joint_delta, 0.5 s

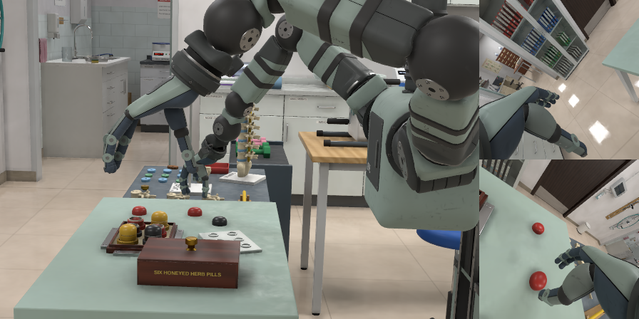R joints 138 28 -20 100 7 5 1, 500 -492 63, -2 0 -100, 79 -61 -2, 52, tips 13 7 105, 20 72 106, 5 71 106, -9 34 56. L joints 167 61 41 102 74 -15 -54, 467 376 309, 0 0 -100, -100 0 0, 81, tips 13 10 103, 18 -89 104, 3 -89 105, -11 -90 102. Torso joints 675. Base. Camera 329 1215 482, 3 -98 -19, -100 -4 3

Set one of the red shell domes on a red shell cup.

R494509495495493505493499t500500500i500500500m500500500r500500500 B500500500
